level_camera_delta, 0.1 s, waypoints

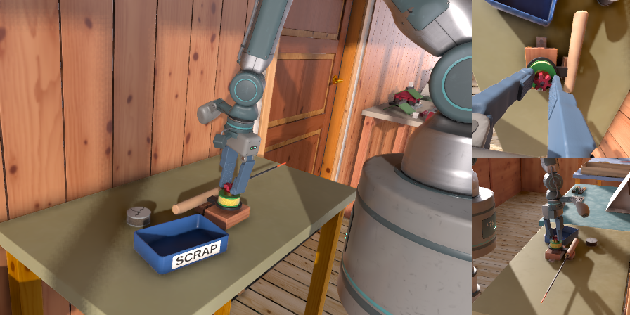R 18 373 900, -9 99 11, -63 -14 76, 31. Camera 466, 3 32 95, 99 -11 0

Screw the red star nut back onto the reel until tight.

R505500501500541499470
